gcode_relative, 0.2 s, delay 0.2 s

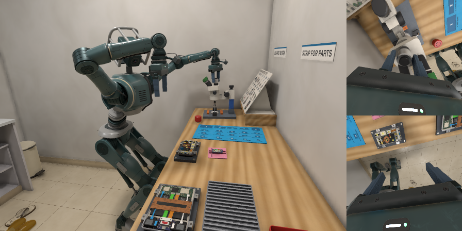R 336 -343 332, 0 0 -100, 0 -100 0, 110. L 552 396 281, 4 1 -100, -62 -78 -3, 44. Base. Camera 600 -1190 484, -23 93 -29, 97 23 -5

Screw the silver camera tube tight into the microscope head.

T2 G91 G1 X0.0 Y0.0 Z0.0 A0.0 B0.0 C0.1 S25.8
